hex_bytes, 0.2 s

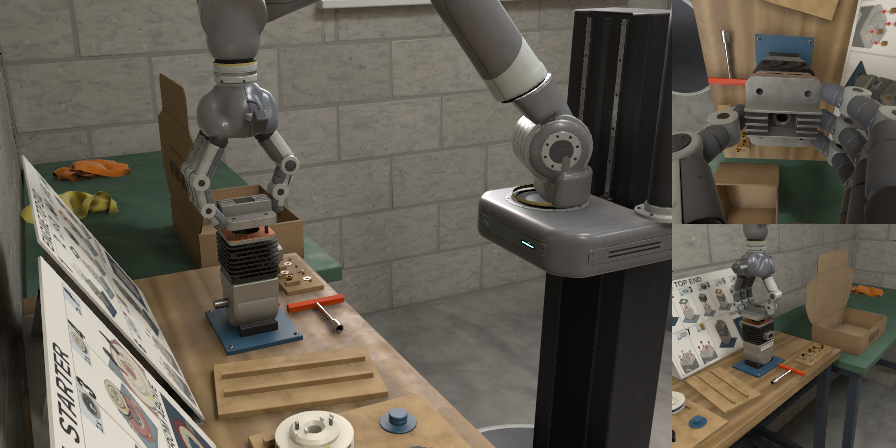R -143 313 1004, -1 100 1, -92 -1 -39, 69, tips 0 -48 176, 30 44 178, 0 44 178, -30 44 178. Base. Camera 1364, -1 33 95, 100 2 0

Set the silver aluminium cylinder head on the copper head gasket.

804803843800800800A5C800800800800800800800800800800800800800800800
